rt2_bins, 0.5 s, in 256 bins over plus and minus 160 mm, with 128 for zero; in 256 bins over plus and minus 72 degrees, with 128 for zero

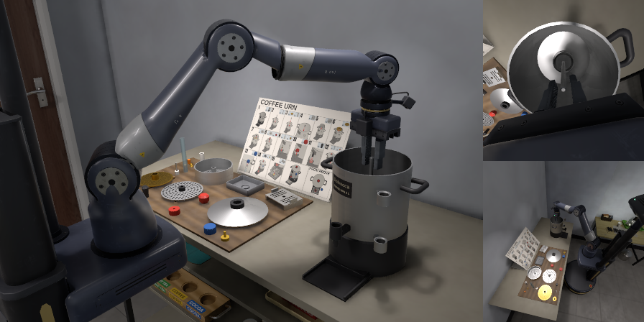R 545 -348 1046, 0 0 -100, -22 -98 0, 26. Base. Camera -342 -832 1460, 64 67 -38, 71 -70 -6

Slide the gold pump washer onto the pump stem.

0 112 172 167 128 128 126 116 128 128 128
